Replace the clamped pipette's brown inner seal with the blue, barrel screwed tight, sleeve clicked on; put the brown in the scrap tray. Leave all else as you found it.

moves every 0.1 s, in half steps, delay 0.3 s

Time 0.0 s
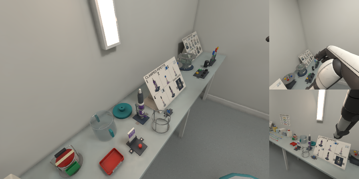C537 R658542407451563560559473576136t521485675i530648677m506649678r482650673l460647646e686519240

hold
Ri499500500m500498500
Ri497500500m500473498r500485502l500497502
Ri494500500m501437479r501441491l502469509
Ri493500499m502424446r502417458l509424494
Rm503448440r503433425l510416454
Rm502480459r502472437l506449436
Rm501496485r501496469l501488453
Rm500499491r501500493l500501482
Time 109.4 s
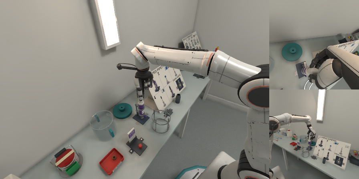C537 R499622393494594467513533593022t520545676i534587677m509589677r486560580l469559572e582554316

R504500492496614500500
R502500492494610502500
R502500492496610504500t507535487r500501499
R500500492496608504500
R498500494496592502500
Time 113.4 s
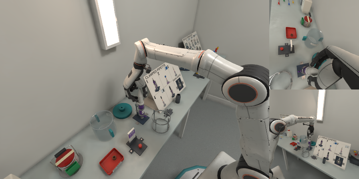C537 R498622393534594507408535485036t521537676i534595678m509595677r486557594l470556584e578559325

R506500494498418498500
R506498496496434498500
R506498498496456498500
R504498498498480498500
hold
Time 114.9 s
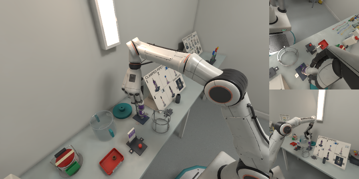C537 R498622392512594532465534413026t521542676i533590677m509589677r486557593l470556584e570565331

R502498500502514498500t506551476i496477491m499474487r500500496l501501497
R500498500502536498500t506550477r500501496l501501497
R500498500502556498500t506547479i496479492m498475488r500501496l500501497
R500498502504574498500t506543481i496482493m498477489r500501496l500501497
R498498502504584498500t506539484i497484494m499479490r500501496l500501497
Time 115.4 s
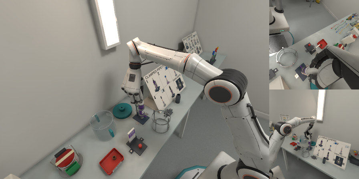C537 R498622392515594530459533415021t521545676i534586677m509589678r486557587l470557579e570565332

R498500504504588498500t506536486i497485495m500480491r500501496l500501497
R500500504504588498500t505535487m499481492r499501497l500501497
R502498504504590498500t505534487i497486495r499502498
R502500504504590498500t505533488i498486495m499482492
R502500504504588498500r500502499
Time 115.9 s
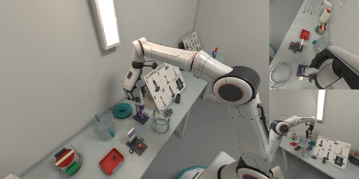C537 R498622393532594512413534463022t521544676i534586677m509588678r486559581l469559573e575561329

R504500502502586498500t505534487
R504500502502588496500t505535487i497486495m499481492
R504500502502586496500t505536486i497485495
R506500500502584496500t505538485i497484494m500480491
R506498500500586496500
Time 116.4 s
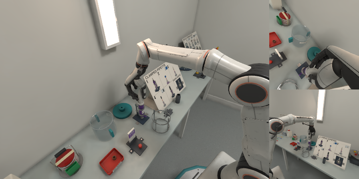C537 R498622393530594484415534540022t521544676i534586677m508588678r486561579l469560572e581556321

R506500500498588496500
R506500498498592496500i497484495m499480491
R506500496498596496500
R506500496498600498500t505537486i497485495
R506500496496604498500
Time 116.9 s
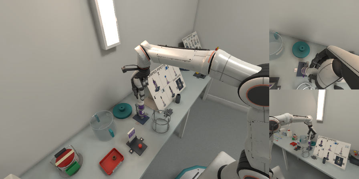C537 R499623393509594468471533590022t521544676i534586677m509588678r486561579l469560572e584554317

R506500494494608498500t505535487i497486495m499481492
R504500494496610500500
R504500492496614500500t505533488m499482492
R502500492494614500500
R500500492494612502500
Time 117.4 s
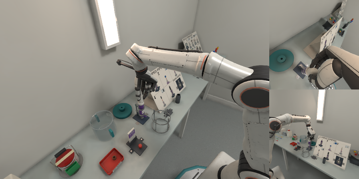C537 R499622393478594475558533574022t521544676i534587677m508588678r486561579l469560572e580556317

R500500492496610502500
R498500492496606504500t505533488
R498500494498592504500
R498500496498570504500t505534487m500481491
R500500498498540504500
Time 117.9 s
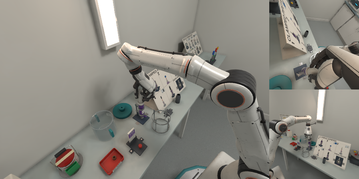C537 R499623392467594506593533486022t521545676i533587677m508588678r486561579l469560572e570562324

hold
Rt505536486i497484494
hold
Rt504531489i498486495m499483492
R500500502502498502500t502513496i499494498m500493497
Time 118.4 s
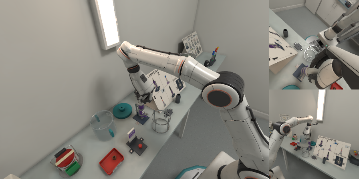C537 R499623392473594519578533447022t521544676i533587677m508588678r486561579l469560572e566565328

R500500502502496502500t500499500i500501500m500501500
R502500500502492504500i500501500
R502500502502488504500t500498500i500501500m500502500
R502498502500474502500t500498500i500502500m500503500
R504498502500456500500t500496500i500504500m500505500r500500501l500500501
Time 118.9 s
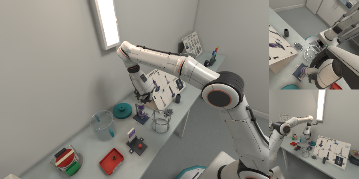C537 R499623392472594518579533449024t522543676i534589677m508589677r486561579l469560572e566565329

R504498504502432500500t500496500i500505500m500505500r500499502l500499502
R504498506500414502500r500497509l501497507
R502496506500400502500m501501500r500498506l502495507
R502496508502392500500r500496506l501498507
R500496506502390500500r500498505
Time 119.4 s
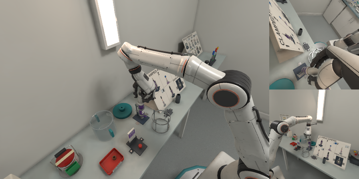C537 R498623392466594505593534486035t521538676i534594678m508595677r486560581l469559574e569563326

R498496506502390500500l500501504
R496498506502390502500t500500501r500500503
R494496504502390502500r500501502l501500502
R494496502502396502500r500501502
R494496500502398504500
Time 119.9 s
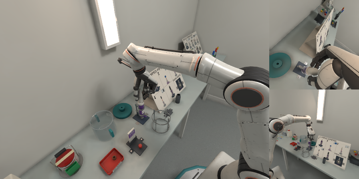C537 R498623393479594472559535573036t521538676i534595678m509595677r486556591l469556583e576558320

R496498498502404504500
R496496498502406504500
R496496498502410504500
R496498496500412504500
R498498494500414502500
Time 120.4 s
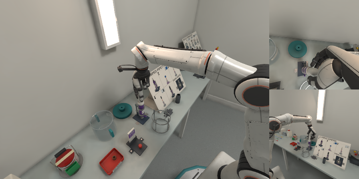C537 R498623393511594467473535590036t521538677i534595678m509595677r486557594l470556585e582555317

R498498494500414502500
R498496492498414504500
R500498492498418502500
R502498494498416502500
R502498492498414502500
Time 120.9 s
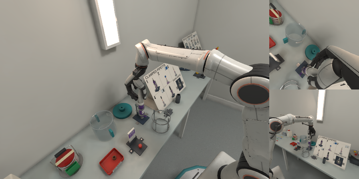C537 R498623393531594484418535546036t521538677i534595678m509595677r486557594l470556585e581556320

R504498492498412500500
R504498492498414500500
R504498492496414500500
R506500492496414498500
R506500494498418498500
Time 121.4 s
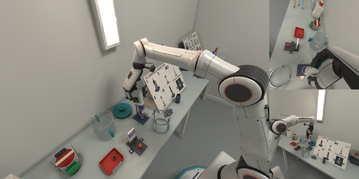C537 R498623393533594512410535472036t521538677i534595678m509595677r486557594l470556585e577559326

R506498494498432498500
R506498496498450498500
R504498498498476496500
hold
R502500498
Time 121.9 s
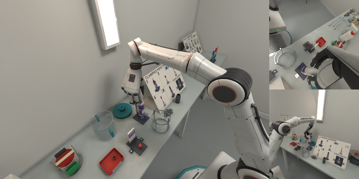C537 R498623392515594532456535417036t521538677i534595678m509595677r486557594l470556585e572563330

hold
hold
Rt500503500m500499501
Rt500506500i500494501m500494501
Ri500490500m500495500
Rt500505500i500495500m500494500
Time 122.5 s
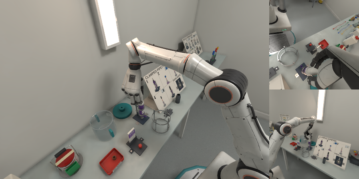C537 R498623392513594532465535413036t521538677i534595678m509595677r486557594l470556585e570565331

Rt500505499i499498499m500497499
Rt502525492i498489496m499489495r500500497l500500498
Rt504535486i497483494m499484492r500500496l500500496
R502498500500518500500t504533488r500500496l501500496
R500498500500542500500t504537485i497483494m499481491r500500496l501501496
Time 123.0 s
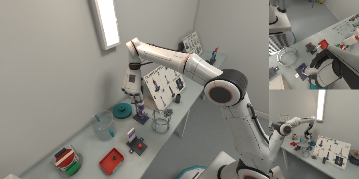C537 R498623392513594532465535413025t521543677i533589678m509589678r486557593l470556585e570565331

R498498502502564500500t505542482i497481493m499479490r500500496l501501496
R498498502502578500500t505543481i497480493m499478490r500501496
R498498504504584500500t505542482i497481493r500501496l500501497
R498498504504588498500t505541483m499479491r499501496l500501497
R500498504504588498500t505539484i497483494m499480491r499501496l500501497
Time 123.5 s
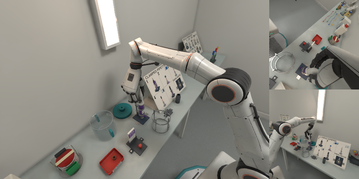C537 R498623392523594524437534430022t521545676i533587677m509589678r486557586l470557578e572564331

R500498504504590498500t505537485i498484494m499481491l500501497
R502498504504588498500t504534487i498485495m499482492r500502498l500501498
R502498504504586498500t504533488i498486496m499483493
R502498504504588496500t504532488r500502499
R504498504502586496500i498487496m499484493r499502499
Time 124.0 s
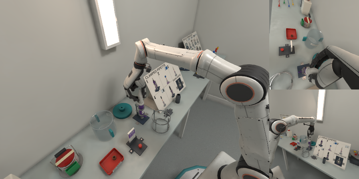C537 R498623393534594499406534499022t521545676i534587677m509589678r486558581l469559573e578559325

R504498502502584496500t504530489i498488496
R506498502502586496500
R506498502500586496500m500485494
R506498500500586496500
R506498500500592496500
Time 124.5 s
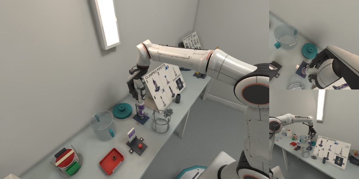C537 R498623393524594476430534563022t521545676i534587678m508589678r486561580l469559573e583555319

R508498498498598496500t505531489i497487496m499484493
R508498498496600496500
R508498496496606498500
R508498494496612498500
R506500494496612498500
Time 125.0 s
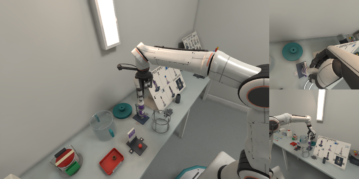C537 R498623393495594467510534594022t520545676i533587678m508589678r485561580l469559573e583554316

R504498492496612498500
R504498492496612500500
R502500492494610502500
R500500492496612502500
R500500492496602502500t505532488i498486495m500483492
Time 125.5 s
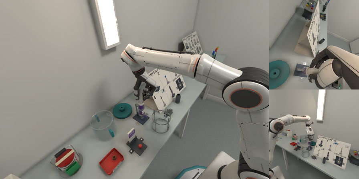C537 R499623393469594488586533538022t520545676i533587678m508589678r485561580l469559573e575558319

R498500494496584504500
R498498496498562504500
R500498498498532504500t505534487i498485495m500482492
R502498500498510504500t505535486i498484494
R502498500m499481491
